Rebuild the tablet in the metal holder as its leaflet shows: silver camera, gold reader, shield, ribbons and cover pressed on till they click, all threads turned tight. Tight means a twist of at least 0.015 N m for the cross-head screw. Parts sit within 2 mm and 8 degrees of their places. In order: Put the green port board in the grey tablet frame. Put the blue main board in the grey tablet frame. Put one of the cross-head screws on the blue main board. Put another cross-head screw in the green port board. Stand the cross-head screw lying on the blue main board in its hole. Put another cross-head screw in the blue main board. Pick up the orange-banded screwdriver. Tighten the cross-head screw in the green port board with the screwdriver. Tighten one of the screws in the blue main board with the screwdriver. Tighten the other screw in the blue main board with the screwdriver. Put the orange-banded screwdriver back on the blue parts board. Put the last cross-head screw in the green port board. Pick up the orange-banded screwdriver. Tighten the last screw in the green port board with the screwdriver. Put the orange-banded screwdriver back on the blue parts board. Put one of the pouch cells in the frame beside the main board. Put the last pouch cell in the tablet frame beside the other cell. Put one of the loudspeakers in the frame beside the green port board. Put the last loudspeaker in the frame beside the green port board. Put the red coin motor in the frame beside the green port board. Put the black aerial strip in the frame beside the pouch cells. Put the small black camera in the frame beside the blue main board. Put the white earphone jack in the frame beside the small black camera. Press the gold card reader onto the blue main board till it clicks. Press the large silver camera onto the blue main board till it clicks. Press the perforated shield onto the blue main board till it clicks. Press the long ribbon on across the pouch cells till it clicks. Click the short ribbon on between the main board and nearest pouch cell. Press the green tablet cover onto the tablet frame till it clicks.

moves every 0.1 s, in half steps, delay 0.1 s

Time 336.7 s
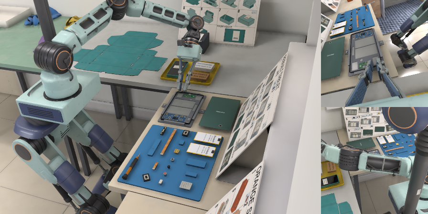C534 R511703582474571435407500537014e446624621

hold
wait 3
R500500500500500500504
hold
R500500500500500500504
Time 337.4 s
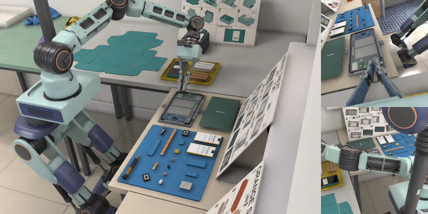C534 R511703582474571435407500537009e446624621

R500500500500500500497
hold
hold
hold
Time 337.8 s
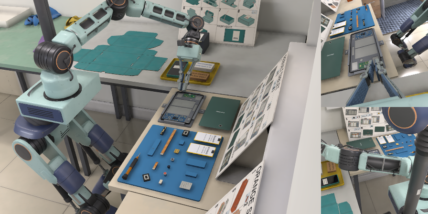C534 R511703582474571435407500537005e446624621

hold
hold
hold
R500500500500500500505
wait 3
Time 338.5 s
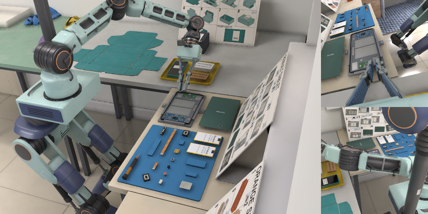C534 R511703582474571435407500537009e446624621

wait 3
R500500500500500500503
R500500500500500500503
R500500500500500500503
R500500500500500500496
hold
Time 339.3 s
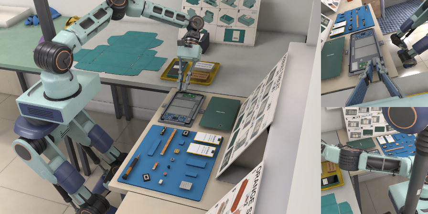C534 R511703582474571435407500537012e446624621

hold
hold
R500500500500500500504
hold
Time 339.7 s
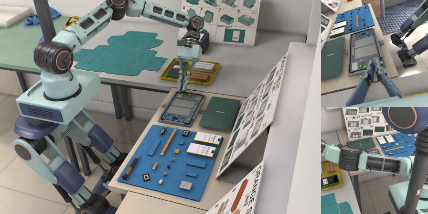C534 R511703582474571435407500537008e446624621

hold
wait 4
R500500500500500500503
hold
R500500500500500500497
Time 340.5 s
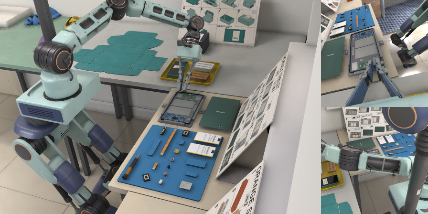C534 R511703582474571435407500537013e446624621

hold
hold
hold
hold
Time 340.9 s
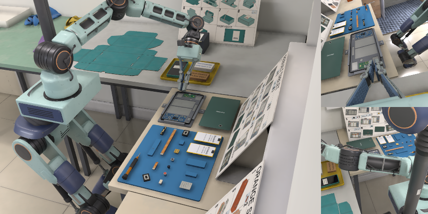C534 R511703582474571435407500537006e446624621

hold
hold
R500500500500500500505
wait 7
R500500500500500500497
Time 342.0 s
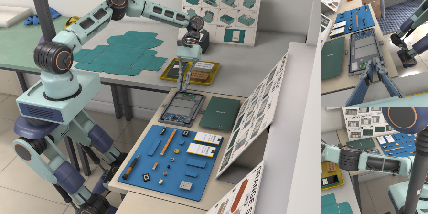C534 R511703582474571435407500537011e446624621

hold
hold
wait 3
R500500500500500500505
hold
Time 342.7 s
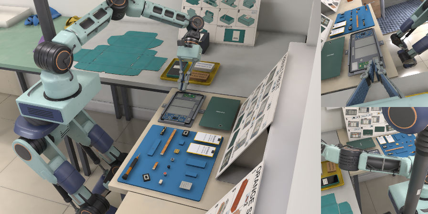C534 R511703582474571435407500537005e446624621

hold
hold
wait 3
R500500500500500500503
R500500500500500500503
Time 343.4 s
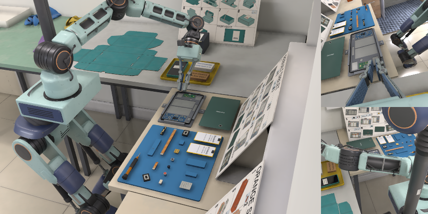C534 R511703582474571435407500537010e446624621

R500500500500500500503
R500500500500500500495
hold
hold
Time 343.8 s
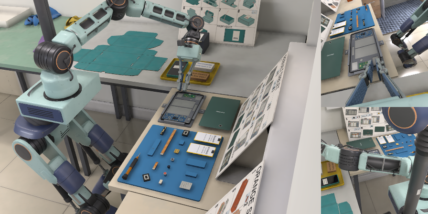C534 R511703582474571435407500537006e446624621

hold
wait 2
R500500500500500500504
hold
hold
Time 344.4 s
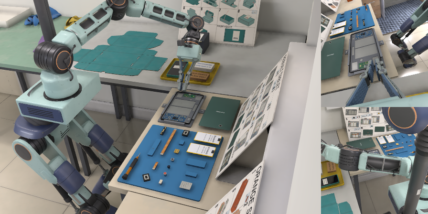C534 R511703582474571435407500537010e446624621

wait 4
R500500500500500500503
R500500500500500500503
R500500500500500500503
R500500500500500500495
